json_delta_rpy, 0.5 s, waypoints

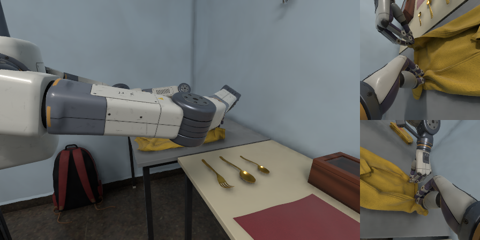R 732 11 853, 16 20 -97, 39 89 25, 0, tips 14 40 125, 22 49 125, 3 49 126, -12 47 122, -28 49 109. L 754 128 800, 21 -1 -98, -22 97 -5, 0, tips 15 -39 126, 22 -54 127, 2 -49 126, -12 -47 122, -28 -48 109. Camera 186 -601 1142, 49 82 -31, 86 -51 0

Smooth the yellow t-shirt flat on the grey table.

{"right": {"position": {"x": 2.7, "y": 4.6, "z": 10.4}, "rotation": {"roll": -1.0, "pitch": 0.5, "yaw": 0.0}, "thumb": {"thumb_x": 4.9, "thumb_y": 32.3, "thumb_z": -15.9}, "index": {"index_x": -3.2, "index_y": -17.9, "index_z": -8.7}, "middle": {"middle_x": 1.3, "middle_y": -10.9, "middle_z": -6.1}, "ring": {"ring_x": 0.0, "ring_y": -0.1, "ring_z": 0.0}, "little": {"little_x": 0.1, "little_y": 0.8, "little_z": 0.0}}, "left": {"position": {"x": -0.1, "y": 0.3, "z": -1.9}, "rotation": {"roll": 0.0, "pitch": 0.1, "yaw": 0.0}, "grip": 0.40, "thumb": {"thumb_x": -0.2, "thumb_y": 22.8, "thumb_z": -1.7}, "index": {"index_x": -0.9, "index_y": -19.3, "index_z": -1.3}, "middle": {"middle_x": 2.3, "middle_y": -23.4, "middle_z": -1.4}, "ring": {"ring_x": -0.2, "ring_y": -26.4, "ring_z": 0.3}, "little": {"little_x": -0.4, "little_y": -25.6, "little_z": 0.2}}}
